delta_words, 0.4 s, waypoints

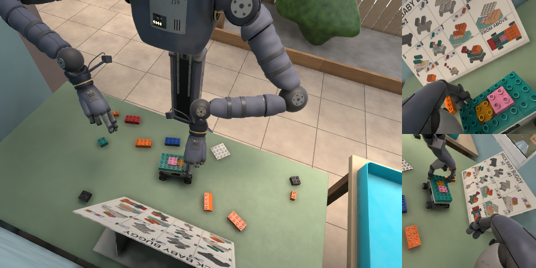R -278 689 540, 0 100 -1, 62 -1 -78, 76, tips 15 1 124, 24 93 125, 6 92 125, -10 40 66, -21 39 60. L 17 808 442, -1 100 -1, 11 1 99, 57, tips 15 -9 124, 24 -81 125, 6 -81 125, -10 -43 56, -22 -42 51. Base. Camera 883, 6 81 59, 100 -8 0

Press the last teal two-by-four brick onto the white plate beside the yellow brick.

R down 1 near 2 tipaway 0 open 1t500500500i500500500m500500500r500500500l500500500 L right 3 down 12 away 1 tipaway 0 close 15t504455488i498522496m499521494r500500500l501501501 B500500500
